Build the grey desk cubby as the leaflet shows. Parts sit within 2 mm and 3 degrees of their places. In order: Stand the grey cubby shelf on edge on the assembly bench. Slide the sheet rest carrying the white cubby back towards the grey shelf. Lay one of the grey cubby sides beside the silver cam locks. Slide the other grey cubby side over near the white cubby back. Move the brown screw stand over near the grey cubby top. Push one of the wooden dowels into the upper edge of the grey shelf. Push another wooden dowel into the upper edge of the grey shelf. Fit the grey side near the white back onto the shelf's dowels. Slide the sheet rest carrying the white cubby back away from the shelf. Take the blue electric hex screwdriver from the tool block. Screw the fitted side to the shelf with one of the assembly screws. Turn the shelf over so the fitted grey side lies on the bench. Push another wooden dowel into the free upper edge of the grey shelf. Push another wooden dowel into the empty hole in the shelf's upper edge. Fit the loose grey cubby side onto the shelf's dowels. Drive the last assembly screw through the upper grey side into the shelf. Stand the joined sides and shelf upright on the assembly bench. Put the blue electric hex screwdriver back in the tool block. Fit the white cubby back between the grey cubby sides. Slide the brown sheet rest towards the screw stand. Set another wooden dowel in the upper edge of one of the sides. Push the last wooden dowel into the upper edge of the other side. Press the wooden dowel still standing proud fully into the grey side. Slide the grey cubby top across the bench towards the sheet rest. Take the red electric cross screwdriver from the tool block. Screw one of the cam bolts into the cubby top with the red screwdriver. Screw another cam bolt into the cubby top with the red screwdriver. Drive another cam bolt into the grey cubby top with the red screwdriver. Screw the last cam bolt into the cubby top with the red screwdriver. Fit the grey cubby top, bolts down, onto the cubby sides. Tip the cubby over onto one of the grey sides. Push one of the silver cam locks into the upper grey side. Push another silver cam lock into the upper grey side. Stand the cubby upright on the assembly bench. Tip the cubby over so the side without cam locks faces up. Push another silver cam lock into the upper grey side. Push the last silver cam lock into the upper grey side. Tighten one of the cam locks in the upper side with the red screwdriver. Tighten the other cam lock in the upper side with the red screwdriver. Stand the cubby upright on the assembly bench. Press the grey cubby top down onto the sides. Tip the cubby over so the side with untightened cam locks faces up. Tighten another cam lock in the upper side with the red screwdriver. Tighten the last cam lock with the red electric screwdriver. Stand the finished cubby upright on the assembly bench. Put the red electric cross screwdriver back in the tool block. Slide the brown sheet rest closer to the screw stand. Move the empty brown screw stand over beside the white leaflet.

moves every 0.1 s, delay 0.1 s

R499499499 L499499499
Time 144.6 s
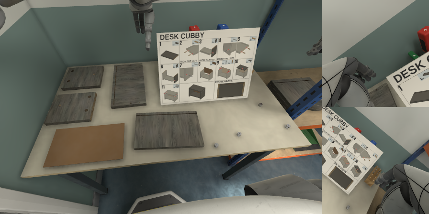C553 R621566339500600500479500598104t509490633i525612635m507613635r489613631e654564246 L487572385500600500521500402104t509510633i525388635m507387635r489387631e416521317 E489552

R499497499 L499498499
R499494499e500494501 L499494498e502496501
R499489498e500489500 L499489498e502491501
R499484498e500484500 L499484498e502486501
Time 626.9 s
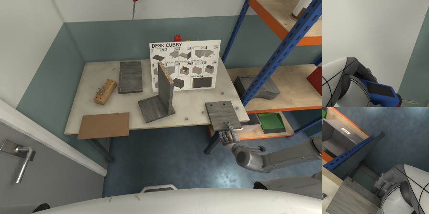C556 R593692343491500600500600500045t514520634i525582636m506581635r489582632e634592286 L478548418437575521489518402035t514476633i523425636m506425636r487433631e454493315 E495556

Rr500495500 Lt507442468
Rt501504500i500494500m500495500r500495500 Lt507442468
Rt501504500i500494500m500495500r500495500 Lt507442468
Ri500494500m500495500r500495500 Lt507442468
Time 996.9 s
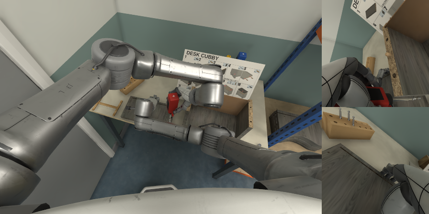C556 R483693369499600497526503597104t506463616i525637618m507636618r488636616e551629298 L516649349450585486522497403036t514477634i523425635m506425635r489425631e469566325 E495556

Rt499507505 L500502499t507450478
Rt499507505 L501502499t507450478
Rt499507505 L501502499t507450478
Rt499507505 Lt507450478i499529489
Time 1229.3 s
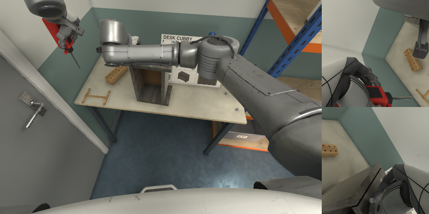C556 R475618395534594501504497600000t518539622i519564624m507547580r489544571e541570337 L413582376447585503488497401036t514476634i526424636m507425635r490426631e383498293 E495556

Lt516449475
Rt500504499m500500496r500500497 Lt516449475m499514495
Rt500504499m500500497r500500497 Lt516449475
Lt516449475
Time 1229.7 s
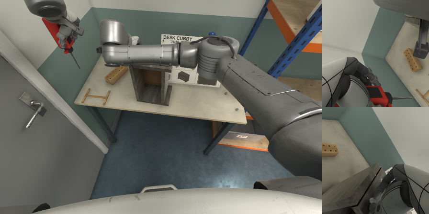C556 R475618395534594501504498600000t518539622i519563623m507547575r489544568e541570337 L413582376447585503488497401036t514476634i526424636m506425635r490426631e382498293 E495556

Rt500504499m500500497r500500497 Lt516449475
Lt516449475
Rt500504499m500500497r500501497 Lt516449475
R501500498 Lt516449475r500508498
Rt500504499m500501498r500501498 Lt516449475
R501499499 Lt516449475
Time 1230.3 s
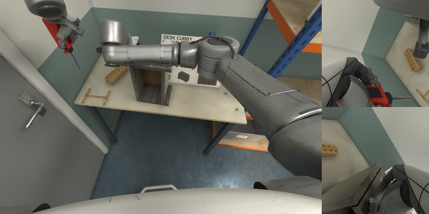C556 R475618395534594501504498600000t518539622i519563623m507547571r489545563e541570337 L413582376447585503488497401036t514476634i526424636m507425635r490426631e382498293 E495556

Lt516449475
R501498498 Lt516449475
R501497498 Lt516449475
Lt516449475
R502497499 Lt516449475
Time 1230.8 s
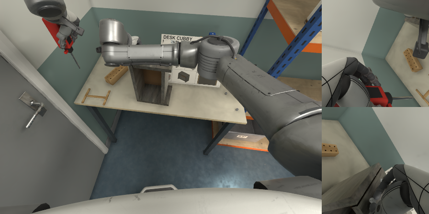C556 R475618395534594501504498600000t518539622i519563623m507548570r489545562e541570337 L413582376447585503488497401036t514476634i526424636m507425635r490426631e383498292 E495556

Lt516449475
Rt500505499i500496499r500501500 Lt516449475
R501499498t500504499i500497499 Lt516449475
Rt500502499i500499500m500500501r500500501 Lt516449475
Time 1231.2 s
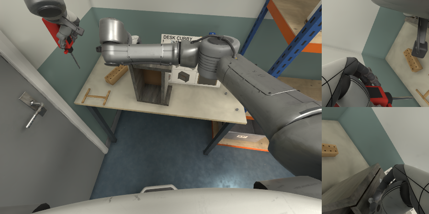C556 R475617395534594501504498600000t518540622i519562623m507548570r489545562e541570337 L413582376447585503488497401036t514476634i526424636m507425635r490426631e382498292 E495556

Rt500502499m500500502r500499502 Lt516449475
Rt500502499 Lt516449475
Rt500501500m500500501r500500501 Lt516449475
Rt500500501i500499500m500500499r500501499 Lt516449475
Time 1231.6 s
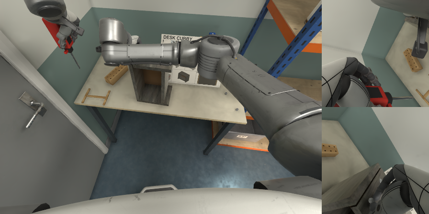C556 R475617395534594501504498600000t518540622i519562623m507548571r489545564e541569337 L413582376447585503488497401036t514476634i526424636m507425635r490426631e382498292 E495556

Rt500499500i500501500 Lt516449475
Rt500499500 Lt516449475
Rt500498500i500502500m500500499r500500499 Lt516449475
Rt500498500i500502500 Lt516449475
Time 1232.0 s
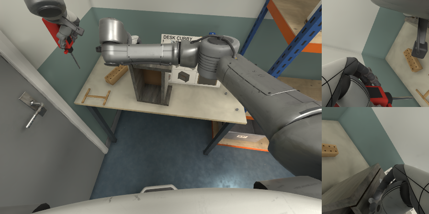C556 R475617395534594501504498600000t518539622i519563623m507548570r489546563e541570337 L413582376447585503488497401036t514476634i526424636m507425635r490426631e383498292 E495556

Rt499495500i499505500m500500501r500500501 Lt516449475
Rt499495500m500499505r500499504 Lt516449475
Rm500500507r500499506 Lt516449475
Rm500500507r500499506 Lt516449475
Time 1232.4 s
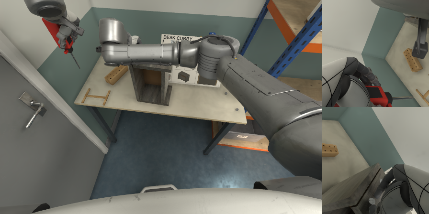C556 R475618395534594501504498600007t517534622i518568623m507547573r489545565e541570337 L413582376447585503488497401036t514476634i526424636m507425635r490426631e383498292 E495556

Rm500500505r500499505 Lt516449475
Lt516449475
Rm500500502 Lt516449475
Lt516449475
R501499499500499498500 Lt516449475
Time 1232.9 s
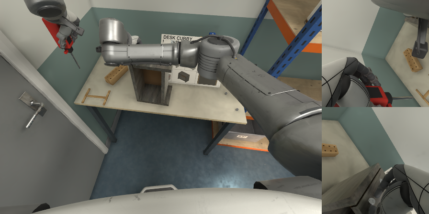C556 R475618395534594501504498600008t517533622i518569623m507547579r489544571e541570337 L413582376447585503488497401036t514476634i526424636m507425635r490426631e383498292 E495556

R499499499500499494500e485493499 Lt516449475
R498500498500500491500 Lt516449475
R497500498500500490500 Lt516449475
R498500498499500490500 Lt516449475
